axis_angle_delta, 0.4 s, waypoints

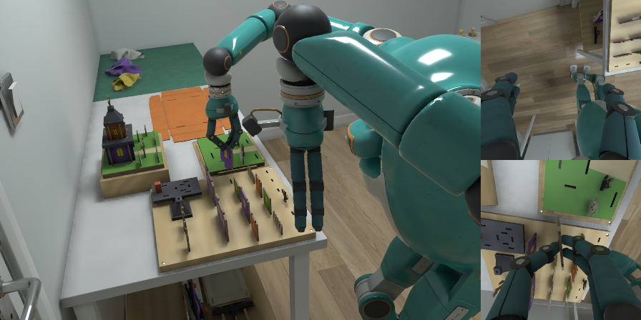R 482 -208 101, 0 1 -100, -90 -44 0, 0, tips 0 -8 145, 12 7 147, -12 8 146. L 329 308 272, 0 0 -100, 0 -100 0, 126, tips 0 75 145, 12 -74 147, -12 -74 147. Base. Camera 392 857 631, 4 -88 -48, -100 -1 -7

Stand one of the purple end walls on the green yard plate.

right position: 1.5 -6.1 0.8; rotation: -0.03 0.03 1.00 25.7; thumb: 0.0 1.8 -0.9; index: 0.0 -1.5 -0.7; middle: 0.0 -1.3 -0.6
left position: 0.0 0.0 0.0
base: 0.0 0.0 0.0
